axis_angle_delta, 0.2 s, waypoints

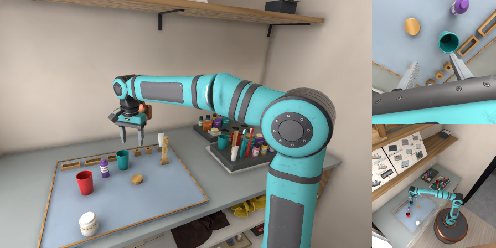R 628 286 145, 0 0 -100, 65 76 0, 66. Camera -88 405 557, 81 -41 -42, -43 -90 5

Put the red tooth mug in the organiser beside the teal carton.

position: -4.5 11.4 -0.1; rotation: 0.59 -0.02 -0.81 0.6
